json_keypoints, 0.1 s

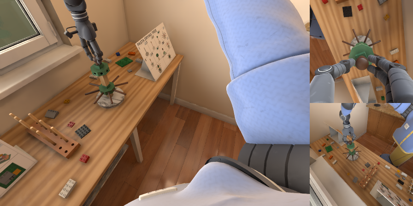R 821 -12 308, 1 -1 -100, 94 33 1, 34, tips 0 -29 176, 15 27 178, -15 27 178. Base. Camera 128 -34 687, 59 -26 -76, -40 -91 0
{"arm": {"points": [819.6, -10.6, 427.7, 795.5, -21.1, 307.6, 846.2, -3.4, 307.9], "thumb": [0.0, -29.2, 176.4], "index": [15.2, 26.8, 177.8], "middle": [-15.2, 27.3, 177.5]}, "base": [0.0, 0.0, 0.000]}

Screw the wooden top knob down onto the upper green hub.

{"arm": {"points": [819.7, -12.1, 428.9, 797.5, -32.7, 308.8, 845.1, 6.6, 309.1], "thumb": [0.0, -33.1, 176.4], "index": [15.2, 31.8, 177.8], "middle": [-15.2, 31.7, 177.5]}, "base": [0.1, 0.0, 0.000]}
